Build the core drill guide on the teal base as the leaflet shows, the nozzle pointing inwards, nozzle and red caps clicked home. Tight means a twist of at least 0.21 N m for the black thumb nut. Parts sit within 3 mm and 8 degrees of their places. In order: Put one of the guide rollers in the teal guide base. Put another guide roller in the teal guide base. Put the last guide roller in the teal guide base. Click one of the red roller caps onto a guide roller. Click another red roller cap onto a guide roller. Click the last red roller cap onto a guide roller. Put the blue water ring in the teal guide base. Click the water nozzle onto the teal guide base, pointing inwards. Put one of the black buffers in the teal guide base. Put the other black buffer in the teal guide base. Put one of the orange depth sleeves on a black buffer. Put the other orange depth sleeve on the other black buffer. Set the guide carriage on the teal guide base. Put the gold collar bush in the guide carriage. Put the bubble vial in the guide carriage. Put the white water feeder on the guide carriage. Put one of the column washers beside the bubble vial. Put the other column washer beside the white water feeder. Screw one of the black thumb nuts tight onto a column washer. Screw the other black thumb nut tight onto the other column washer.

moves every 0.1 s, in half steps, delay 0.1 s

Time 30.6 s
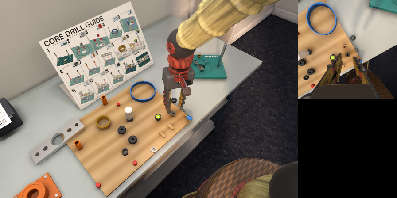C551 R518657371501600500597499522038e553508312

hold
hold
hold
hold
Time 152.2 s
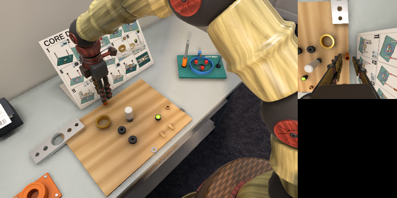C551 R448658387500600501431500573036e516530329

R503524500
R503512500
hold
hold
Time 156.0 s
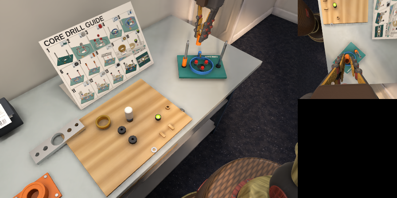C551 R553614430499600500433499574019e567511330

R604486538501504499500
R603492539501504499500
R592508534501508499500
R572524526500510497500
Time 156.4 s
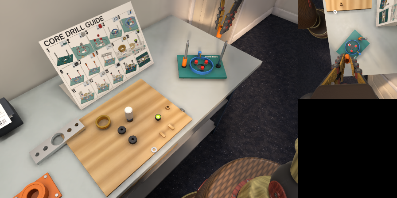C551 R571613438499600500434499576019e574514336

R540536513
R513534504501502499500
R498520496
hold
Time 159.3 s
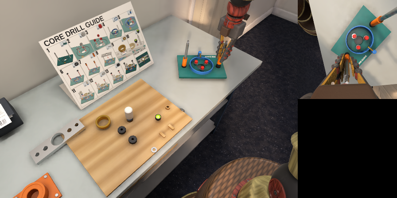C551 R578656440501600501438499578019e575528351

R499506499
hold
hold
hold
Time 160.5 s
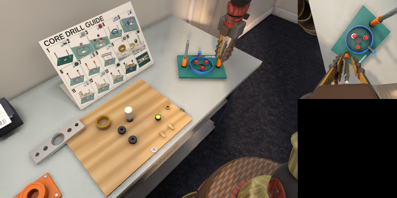C551 R578650440501600502438499578030e575524348

R500390497
R497392494499500499540
R487394490500498500540
R471406481499496501540
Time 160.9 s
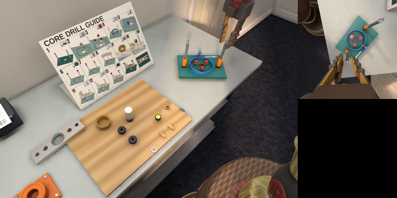C551 R577628439501600502437499578030e574517340

R444432463499496501540
R418464450499496499540
R401486442499498499540
R399494441499500499537
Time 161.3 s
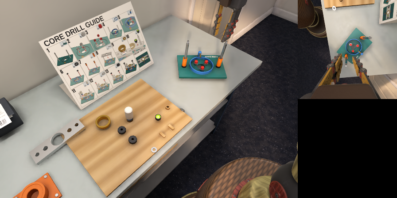C551 R559619429501600502435499576050e569512330

R402500441
R403502442
R402504444
R401506442
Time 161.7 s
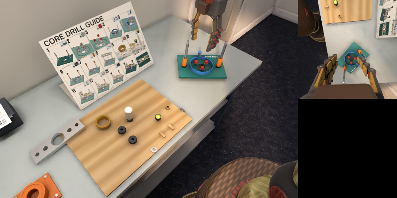C551 R539620418502600502436500576075e563509323

R402508441497498500500
R401508442
R401510442500498500500
R402510444
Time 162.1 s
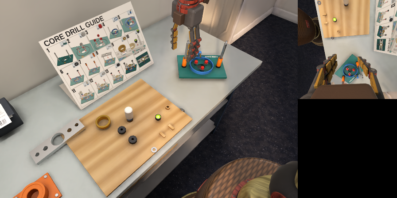C551 R521622407503600501435501576075e557508318

R402510444500496500500
R402512444
R402514444499496501500
R404516445
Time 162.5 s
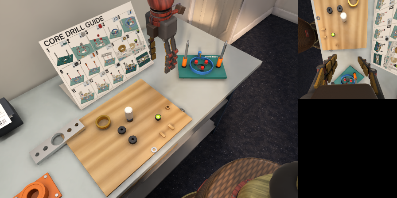C551 R498626394504600502433502574075e550509315

R404516445501498501500
R404516445501498501500
R404516445
R404518445499498501500
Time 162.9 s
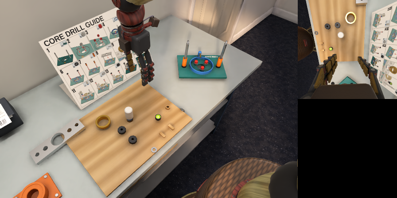C551 R478630383505600503432501573075e542511313

R405518446
R405518446500498500500
R405518446501500501500
R405520446
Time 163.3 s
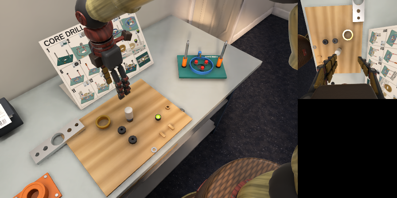C551 R460633372506600503432502573075e531514313

R406522448
R406522448501502501500
R406524448
R406526448501502501500
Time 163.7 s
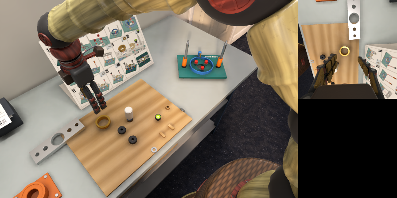C551 R438639360506600504433501574075e518520311

R406530448500504503500
R408532449500504503500
R409534450500500503500
R414538452501496501500
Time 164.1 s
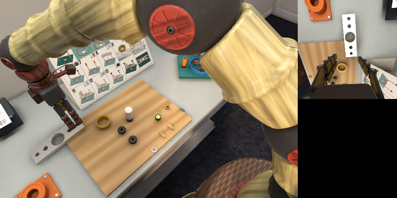C551 R418647349506600505433501575075e505529309

R427546458501494501500
R444552469500492503500
R470546485
R493536496
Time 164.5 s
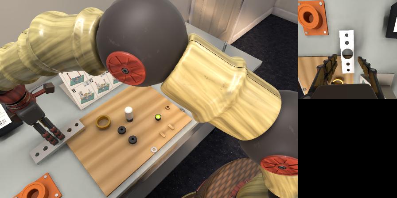C551 R408656343506600506431500572075e494538308

R506518503
R506504503
hold
hold
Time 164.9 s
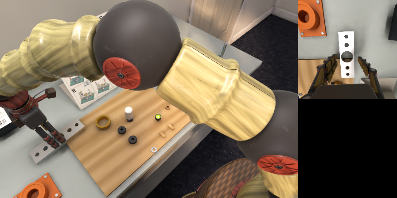C551 R409659343505600505431500572075e494539308

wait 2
R504496501
R506496503
R506496503
hold
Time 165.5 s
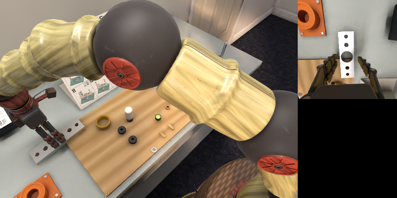C551 R409659344505600505431500572075e494539308

hold
R504508498
R506520497
R507528498500502500500
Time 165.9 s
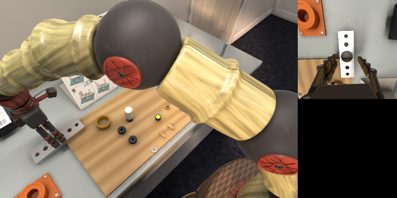C551 R409661344505600505431500572075e493540309

R506524500
R504520501
R503516500
R503508500
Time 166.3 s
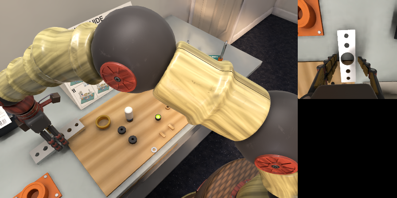C551 R410667344505600505431500573075e492542309

hold
hold
R503496500500500500472
hold
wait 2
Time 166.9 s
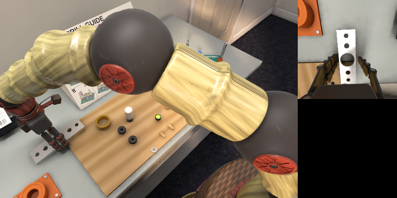C551 R410667344506600505431500573075e492543309

hold
hold
Re489500503
hold
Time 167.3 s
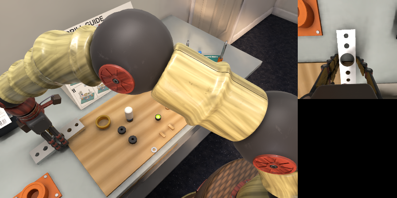C551 R410667344506600505431500573058e492542309

hold
hold
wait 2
R506474500
R511452505
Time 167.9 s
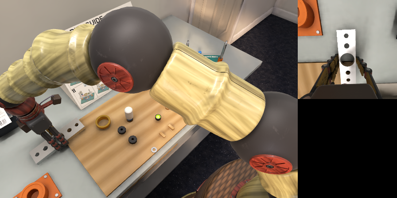C551 R410667344506600505431500573058e492541309

R533432520501504501500
R562428536500508500500
R581434549499508501500
R588442555497508500500
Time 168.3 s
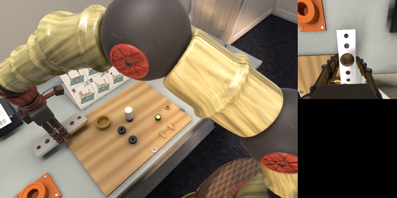C551 R418655349505600505434499575058e502531310

R591452558499510499500
R591456558499512499500
R592458557500512500500
R595458557500512500500
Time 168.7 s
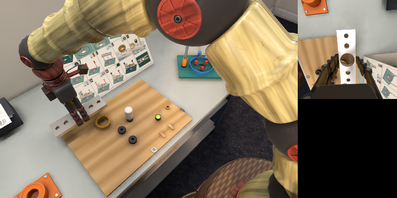C551 R438645362504600504440500580058e515523313

R595458557500512500500
R595460559499512499500
R594462561499514499500
R594464561499514499500
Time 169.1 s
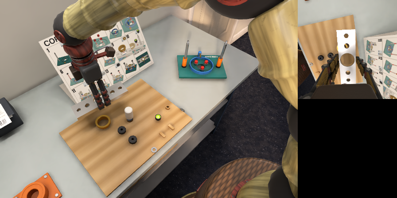C551 R455639373504600502446500584058e528517316

R595466559500514500500
R595466559500516500500
R595466559500516500500
R595468559500516500500
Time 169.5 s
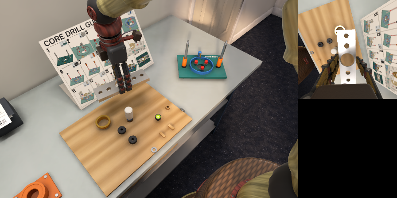C551 R476632387503600501457500590058e538513317

R595470559500516500500
R597470561501516501500
R597470561501516501500
R597472561500516500500
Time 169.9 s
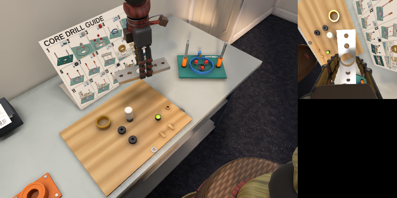C551 R496627400502600501467500594058e547511319

R594472561500516500500
R594474561500516500500
R595476559501516501500
R595476559500516500500
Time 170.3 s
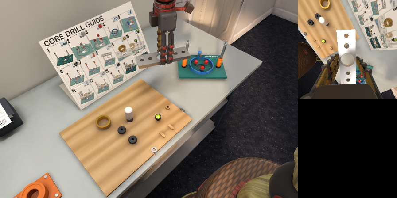C551 R512623411501600500477500597058e554510323

R597478561500516500500
R595478562503516500500
R595482559503514500500
R594484558503514500500
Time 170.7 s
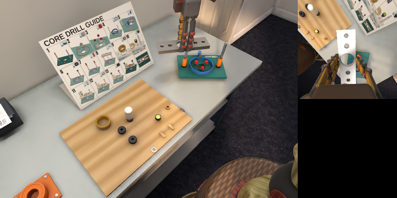C551 R535619426500600500489500599058e560512329

R594490558500516500500
R592494559501516499500
R582510553501514499500
R565522539501512499500
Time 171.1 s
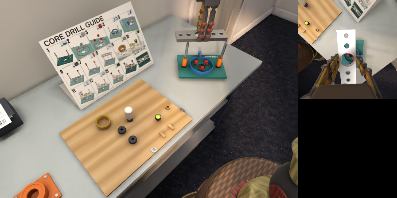C551 R554619438499600500500500600058e566516338

R537532519
R511530505
R498518496
hold
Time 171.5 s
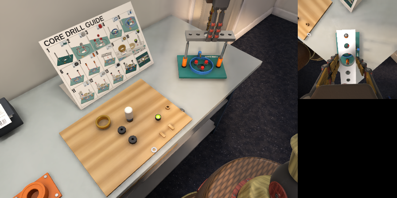C551 R559626441500600500503500600058e568519342

hold
hold
hold
hold
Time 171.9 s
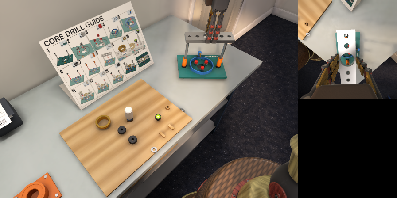C551 R558626441500600500503500600058e568519342

R497494497
R496494496
R497494494
hold
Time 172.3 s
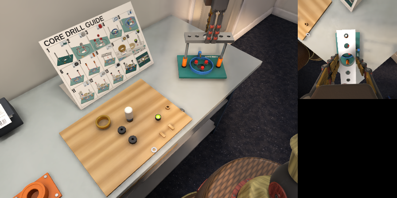C551 R558626441500600500502500600058e568519342

hold
R497504497
R497514497
R497520497500502500500
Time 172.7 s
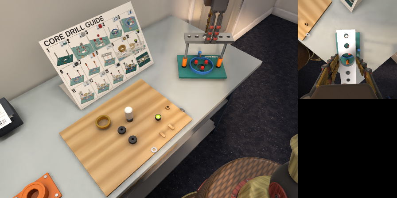C551 R558629441500600500503500600058e567519342

R498518496
R500520494
R501524496
R500536497
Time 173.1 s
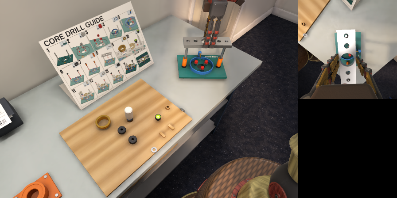C551 R557633441500600500503500600058e567520344

R499548499
R499558499
R501558499
R500546497503500500500
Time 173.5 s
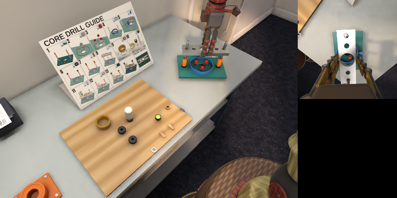C551 R558646441500600500503500600058e567525348

R499532499
R499518499
R499514499500500500510
hold
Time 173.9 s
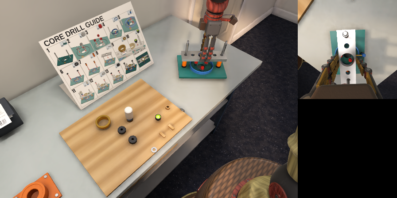C551 R557652441500600500503500600058e567527350

hold
R500498497
R500498497
hold
